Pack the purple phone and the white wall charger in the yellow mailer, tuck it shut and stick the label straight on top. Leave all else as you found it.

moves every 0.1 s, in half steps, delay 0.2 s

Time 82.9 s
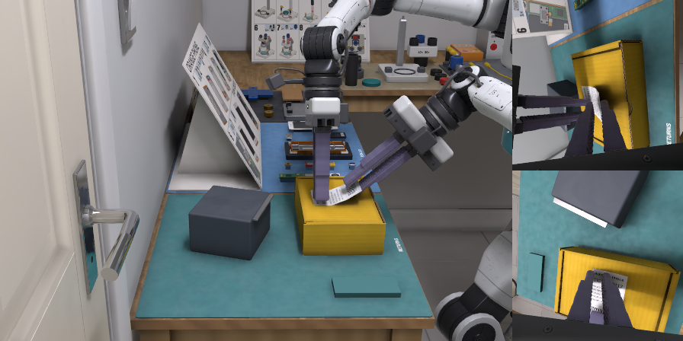C523 R527626515500595469498531595015e559548602 L539622520426567498567574502012e604571447

L522498499
L533496490
L537492476500500496500
R500504500 L534488454500500490500
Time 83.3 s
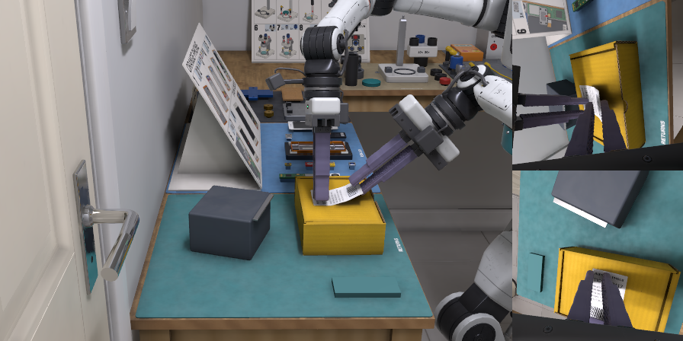C523 R527626515500595469498531595015e559548602 L544621519426567498567574502012e605571446

R502492500 L527484435501500486500
R516484501 L518480421501500484500
R538484502 L508478412501500482500e571460443
R540496502 L502476410499500480500
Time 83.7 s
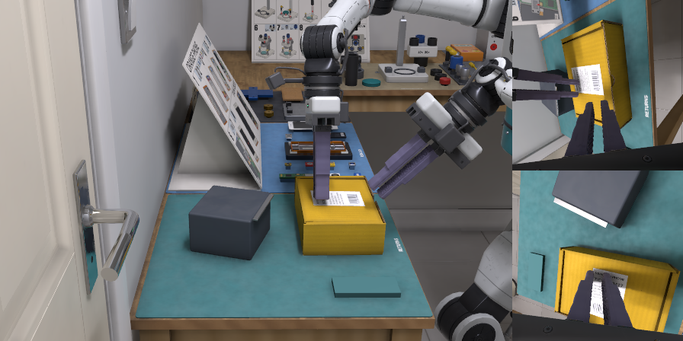C523 R528624515500595469498531595015e559547603 L550618505432574498574568502012e616567434

R526512501 L498476410501500480500
R512520501 L498480422501500484500
R504520500 L501486444500500490500
R500514500 L499492470500500494500
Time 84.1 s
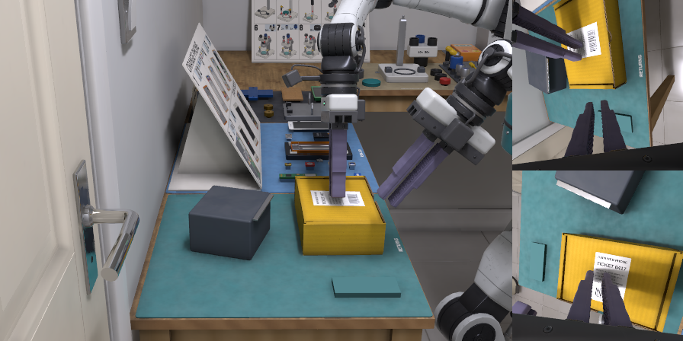C523 R534626515500595469498531595015e559546605 L550613486443582499582557502012e630560425

R500514500 L499498488
R500506500
R502490500
R516482501
